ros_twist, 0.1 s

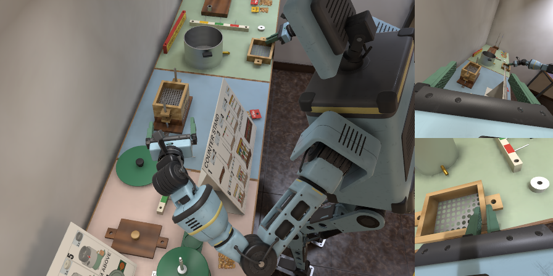R 540 -630 36, 78 19 -60, 23 -97 0, 12. L 504 342 394, 50 -85 -13, -85 -51 8, 110. Base. Camera 77 925 1220, 29 -55 -78, -89 -46 -1

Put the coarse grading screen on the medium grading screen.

right_twist: {linear: {x: 0.018, y: 0.031, z: 0.130}, angular: {x: 0.00, y: 0.00, z: 0.00}}
right_gripper: {position: 0.000}
left_twist: {linear: {x: 0.000, y: 0.000, z: 0.000}, angular: {x: 0.00, y: 0.00, z: 0.00}}
left_gripper: {position: 0.110}
cmd_vel: {linear: {x: 0.000, y: 0.000}, angular: {z: 0.00}}
